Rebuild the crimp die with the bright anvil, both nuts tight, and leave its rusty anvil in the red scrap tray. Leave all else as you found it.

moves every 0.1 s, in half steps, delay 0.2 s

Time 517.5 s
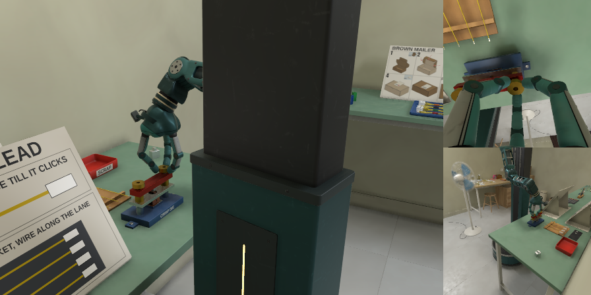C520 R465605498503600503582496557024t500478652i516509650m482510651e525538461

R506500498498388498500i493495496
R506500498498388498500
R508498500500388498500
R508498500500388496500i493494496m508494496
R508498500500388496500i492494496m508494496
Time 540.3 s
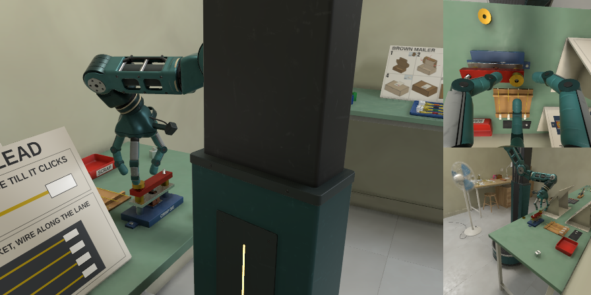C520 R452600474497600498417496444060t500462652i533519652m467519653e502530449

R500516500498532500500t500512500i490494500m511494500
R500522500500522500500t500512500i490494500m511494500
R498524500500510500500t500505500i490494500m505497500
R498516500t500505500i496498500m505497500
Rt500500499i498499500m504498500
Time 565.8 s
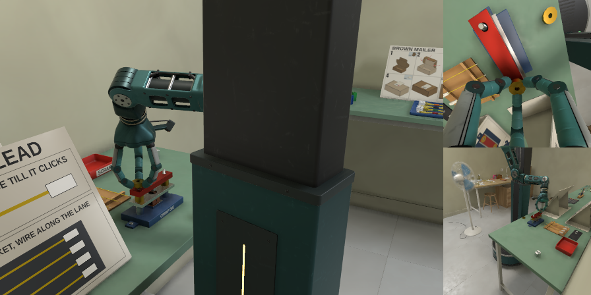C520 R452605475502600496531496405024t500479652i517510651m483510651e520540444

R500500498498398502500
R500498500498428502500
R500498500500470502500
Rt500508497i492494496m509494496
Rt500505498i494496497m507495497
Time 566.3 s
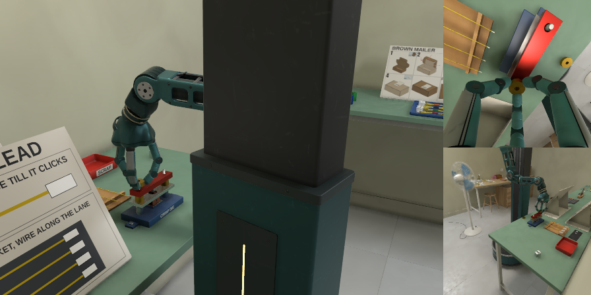C520 R452605475503600499586496450024t500479652i517510651m483510651e528543445

R500498500498500500500i494496497m506495497
Ri494496497m507495497
Rt500504498i496497498m504497498
Rt500501500i499499500m501499500
R502498500500504500500t500499500i501500500m499500500
R502498500500516500500t500499500i501501500m499501500
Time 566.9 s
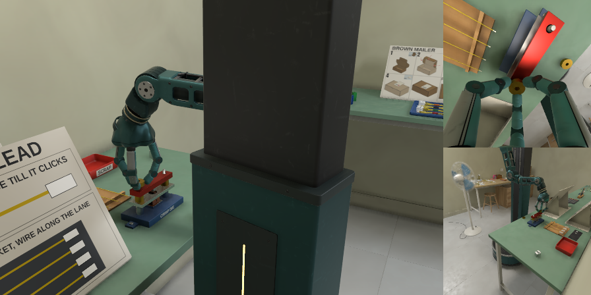C520 R452605475503600498586496450025t500479652i518510651m482510651e528543445

R502498500500536500500t500498500i502501500m498501500
R500500498500568500500t500498500i502501500
R500500498500596498500t500495500i505503500m495503500
R500500500500608498500t500495500
R498500500500612500500t500496500i504503500
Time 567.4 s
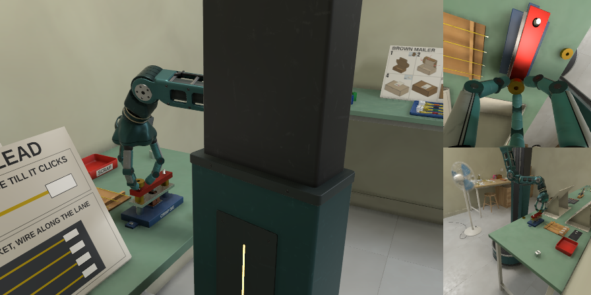C520 R453605474502600497562496421030t500476652i520512652m480512652e524541444

R500500500502612500500i503502501
R500500500502612498500t500499500m499501501
R500500500500612498500
R500500498498612500500
R500500500500612500500
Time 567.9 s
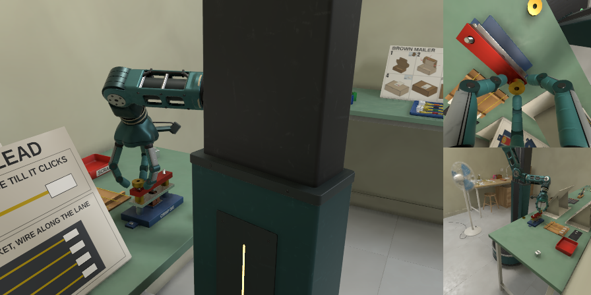C520 R452605474498600497464496407041t500471652i525515652m475514652e509534446

R500498500500612498500
R500498500498612498500
R500500502498612500500
R500500502500612500500
R500498500500612500500
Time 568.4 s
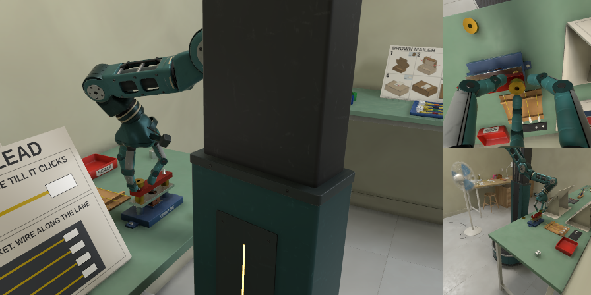C520 R452605474496600499401496485042t500471652i525515653m475515653e496524454

R502498500498612500500
R502500500498612500500
R500500500500612502500
R500500500500612502500
R500500502500612502500
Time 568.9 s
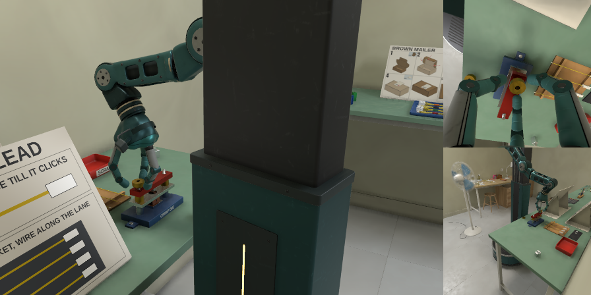C520 R452605474498600503437496577042t500471652i525515653m475515653e501525460

R500502502500612500500
R500502500500612502500
R502500500500612502500
R502500500500612502500
R502500500500612502500
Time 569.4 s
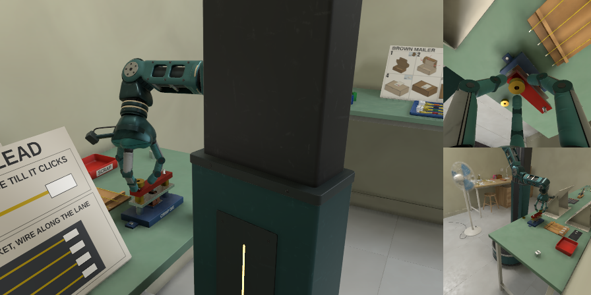C520 R452605475502600504536495593042t500471652i525515653m475515653e516536456

R502500500500612500500
R500500500500610500500
R500502498502606500500
R500502498502598502500
R498500500502564502500
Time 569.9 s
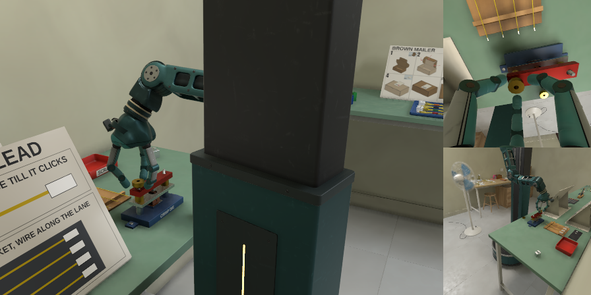C520 R453604475505600500598496517042t500471652i525515653m475515653e527542448

hold
hold
R500500500500500500500
hold
Rt500502500i498499500m503498500
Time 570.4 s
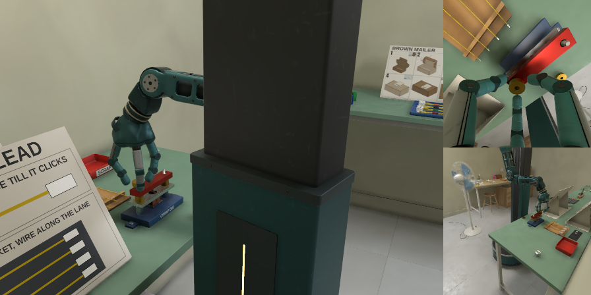C520 R452605475503600499598496479042t500471652i525515653m475515653e528543446

Rt500508500i493496500m508496500
R502502498t500509500i492495500
Rt500504499i494497498m506497498
R502502500500498500500t500501500i498499500m502499500
R500500500500488500500t500501500i499499500m502499500
R500500500500472500500t500506499i494497498m506496498
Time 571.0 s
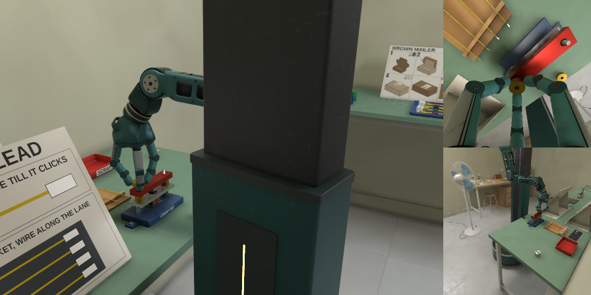C520 R452605474503600499598496479027t500478652i519511652m481511652e529543446

R502500500500440498500t500510496i488493494m512493494
R502500500500410498500t500508497i490494495m510494495
R500500500500394500500t500509496
R500500500498390500500t500510496i489494495m510494495
R500500500498388500500i488493494m511493494
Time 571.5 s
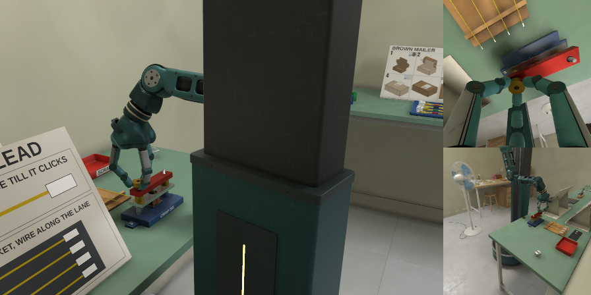C520 R453605474504600502595495531024t500479652i517510652m483510652e525541450

R500498498500388500500t500511495i487492493
R500498498500388500500m512493494
R500498498498388500500
R500498498498388498500
R500498498500388498500
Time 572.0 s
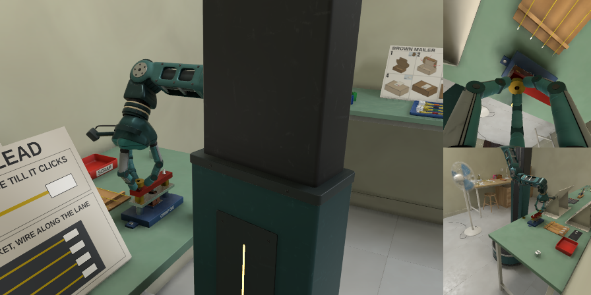C520 R452605475500600504522496598023t500479652i517510652m483510652e511533458

R500498498500388500500
R502498498500388500500
R502498498502386498500
R502498498502386498500i488492494
R502498498502388500500i488492494
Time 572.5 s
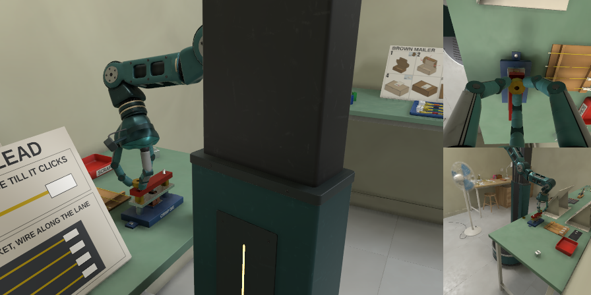C520 R452605475496600502427496568023t500480652i517510652m483510652e497523460

R502498498502388500500i488492494
R504498498502386500500i488492494
R504500500502386500500i488492494
R502500500504386500500i488491494
R502498500504386502500i488491494
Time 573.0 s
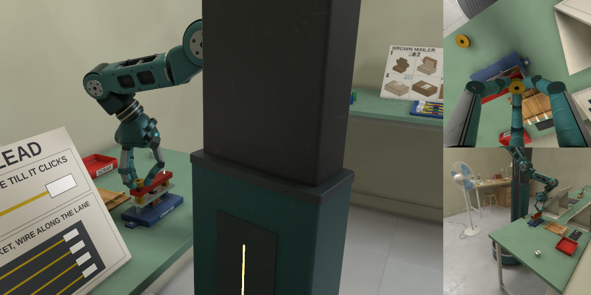C520 R452605474496600497404495471023t500479652i517510652m483510652e499526452

R504498500502388502500i488491494m512492494
R502500500502388502500i489492493m512492493
R502498502502386502500i489492493m512492493
R502496502502386502500i489492494m512492494
R502496502502386504500i489492494m512492494
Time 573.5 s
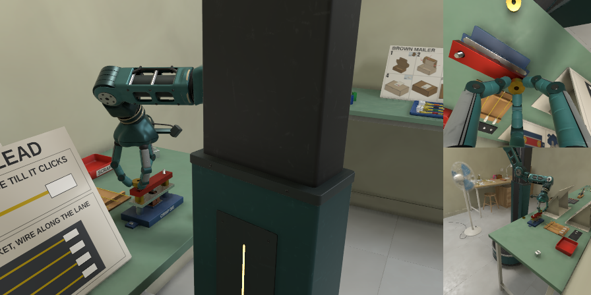C520 R452605474500600495476495403023t500479652i517510652m483510652e514537445

R502494502502386504500i489491494m512492494
R502494502502390504500i489491494m512492494
R500494502500396504500i489491494m511492494
R500492502500422504500i490491494m511492494
R498494502502464504500i490491494m511492494
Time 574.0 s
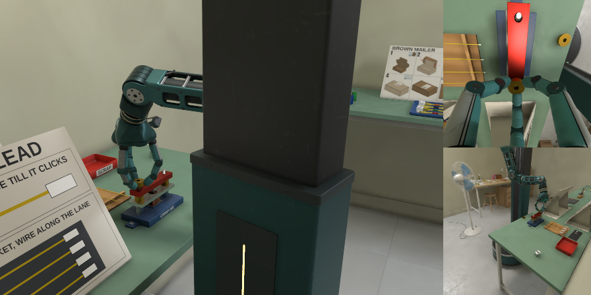C520 R453604474504600497571495430023t500479652i517510652m483510652e526542444

Ri490491494m511492494
Rt500510496i492492495m509493495
Rt500508496i494493496m507494496
Ri494493496m506494496
Rt500508497i493493496m506494497
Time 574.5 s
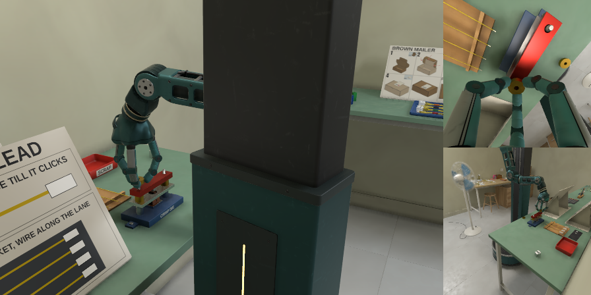C520 R452604474504600498586496450023t500479652i517510652m483510652e528543445

Ri493493496m507494497
Ri493493496m507494497
Ri493493496m507494496
Ri493493496m507494496
Rt500509496i494493496m507494496
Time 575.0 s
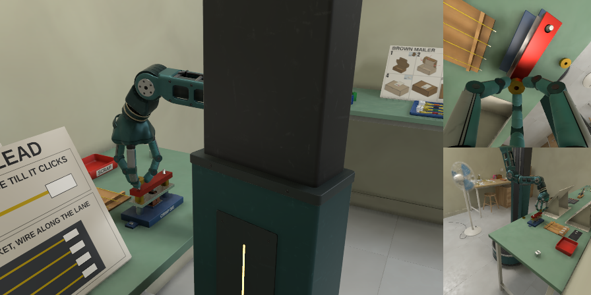C520 R452604474503600498586496450024t500479652i517510652m483510652e528543445

R500496502i494493496m506494496
R500484502i494492496m506494496
R504476496i493492496m507493496
R513480479498498500500i493492496m506494497
R526488459500496500500i494492496m506494497
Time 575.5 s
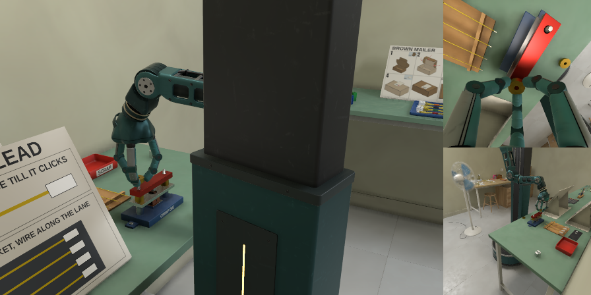C520 R452601475503600499586497450024t500479652i517510652m483510652e528543444

R541500438500494500500i494492496m506494497
R552512421500494498500i493492496m507493497
R552526419500494500500t500510496i492491495m508492496
R544540430500494500500t500511495i490490494m510491495
R532562450t500512495i490489494m510491494
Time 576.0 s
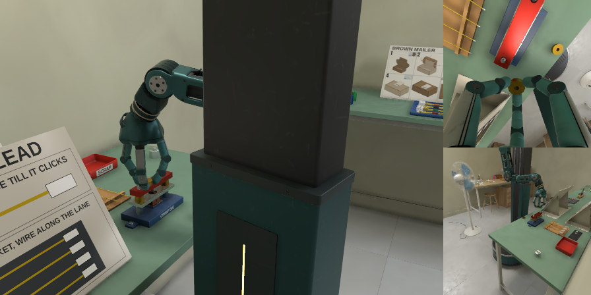C520 R462601460503600499588496453024t500479652i517510652m483510652e542546438

R519578471498498500500i490489494m510491495
R507586488498498500500i490490494m510491495
R502582496i490490494m509491495
R500560498i490489494m509491494
R502534500i490489494m509491494
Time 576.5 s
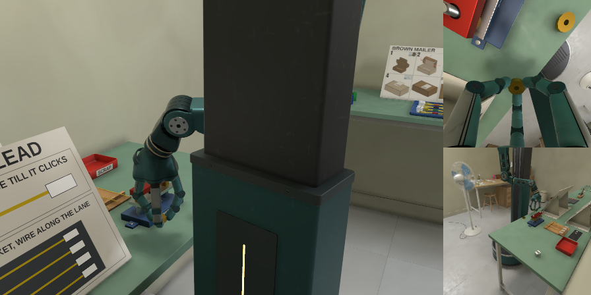C520 R468620450504600498590496456023t500479652i517510652m483510652e545546437

R500514500i490489494m509491494
Rt500510496i492491495m507493496
Rt500508497i495492497m504494498
Ri495492497m504494498
Rt500507497i496494498m503496498
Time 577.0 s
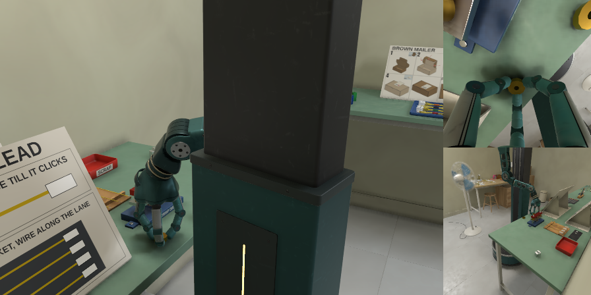C520 R468627450503600498590496456023t500479652i517510652m483510652e544546437

Rt500502499i499498499m501498499
R500498500t500499500i500500499m500500499
Rt500499500i501501500m499500500
R500496500t500498500i501501500m499501500
R500482500t500498500i502501500m498501500
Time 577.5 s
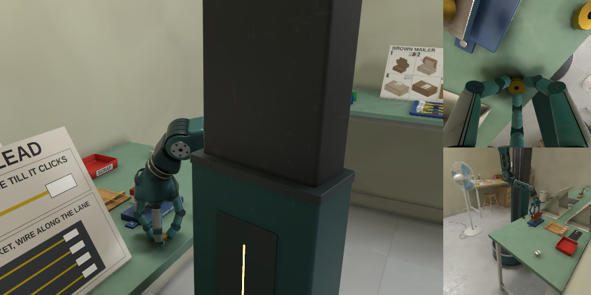C520 R468627450503600498590496456026t500477652i518510652m482510652e544546437

R500462502t500494500i506503500m494504500
R498434508500506500500t500489500i511506500m489506500
R495414518500514498500t500485500i515508500m485509500
R490410535502528498500t500482500i516509501m483510500
R483418551502544498500i513508500m487508500
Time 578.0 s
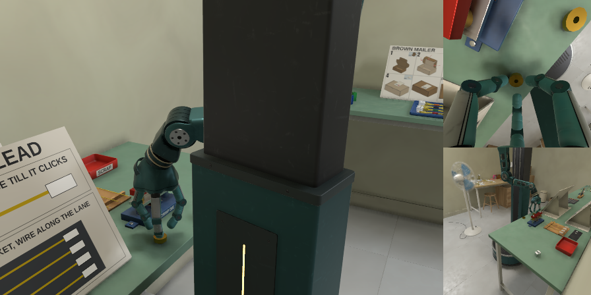C520 R467616451503600498588497453043t500469653i525515652m475515652e546546437

R477438567502556498500i508505500
R474458575502564498500
R474476579502566498500
R474484579504566498500
R474488577504564498500
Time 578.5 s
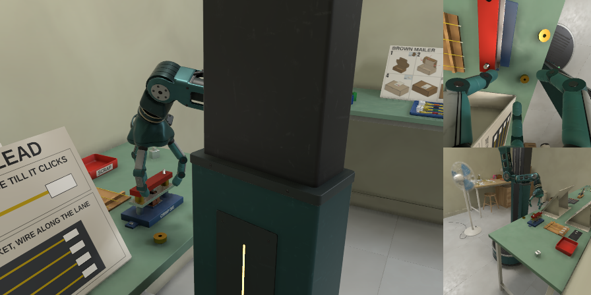C520 R462599467503600498558496418077t500453653i540523652m460523652e534544441

R476492571504560498500
R481506557502548498500
R488520541502532498500
R495530522502518498500
R498530508
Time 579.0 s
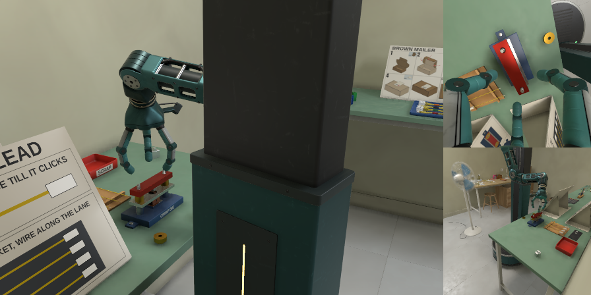C520 R457598485503600497509497400077t500453653i541523652m459523652e518538448

R500518500
hold
R500500500500500500500
R500500500
R500504500t500503500i497498500m503498500
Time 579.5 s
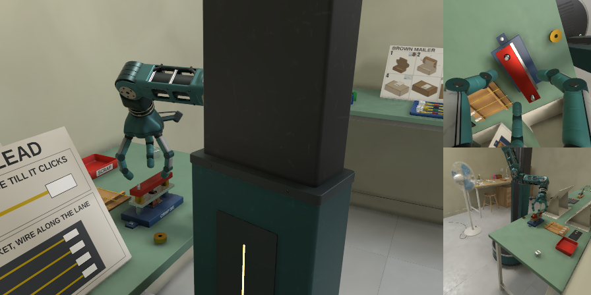C520 R456603487504600498504498400077t500453653i541523652m459523652e516538449

R498514500t500509500i492496500m508496500
R498526500t500512500i490494500m510494500
R498530498t500512500i490494500m510494500
R500528498t500512500i490494500m510494500
R500516500500500502500t500512500i490494500m510494500
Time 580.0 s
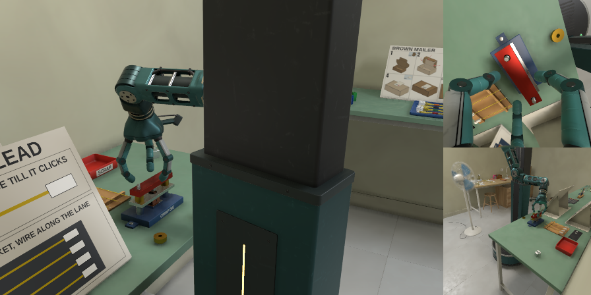C520 R456607487504600497503497400060t500463653i533519652m467519652e515537449

Rt500512500i496498500m510494500
Rt500506500i502501500m510494500
Rt500506499m504497500
Rt500503499i495497499m501499499
Rt500505498i490494497m504498497
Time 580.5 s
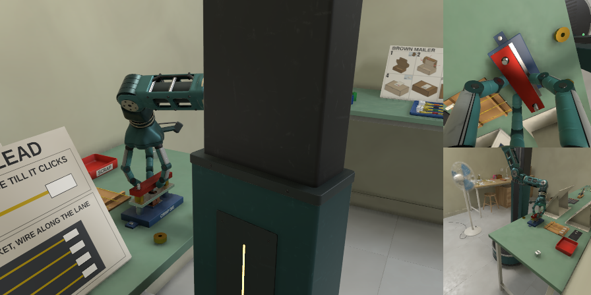C520 R456610487503600498504497400036t500477653i529517653m480511653e515537449

Rt500506497i488493496m506497496
Rt500504498i490494497m504497498
Rt500505498i489494497m505497498
R500496500
R500482500
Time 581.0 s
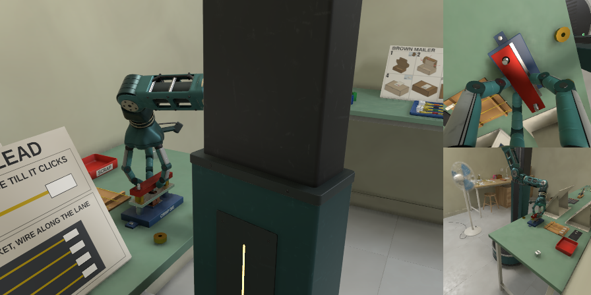C520 R456610487504600498504497400032t500480652i528516653m482510651e515537449

R500464500
R500438500
R504422502i488493496
R516436509t500505498m505497498
R533462518t500506497i486492495m506496497
